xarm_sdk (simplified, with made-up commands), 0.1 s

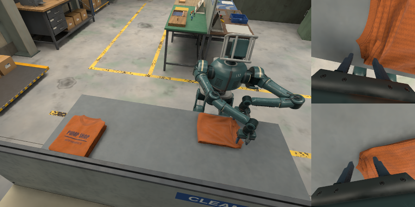R 504 139 855, 0 5 -100, 0 -100 -5, 58. L 271 147 856, -2 5 -100, -1 -100 -5, 58. Base. Camera 1303 -378 1906, -71 -12 -70, -19 98 3
right.set_servo_cartesian([504.2, 139.2, 855.4, -176.9, -0.2, 0.2])
right.set_gripper_position(445)
left.set_servo_cartesian([271.2, 147.0, 856.5, -177.2, 0.9, -0.4])
left.set_gripper_position(446)
base.move(0.0, 0.0, 0.0)

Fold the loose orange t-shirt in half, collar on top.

right.set_servo_cartesian([504.1, 139.3, 855.2, -176.9, -0.2, 0.2])
left.set_servo_cartesian([271.2, 147.1, 856.3, -177.2, 0.9, 3.1])
left.set_gripper_position(476)
base.move(-0.2, 0.0, 0.0)
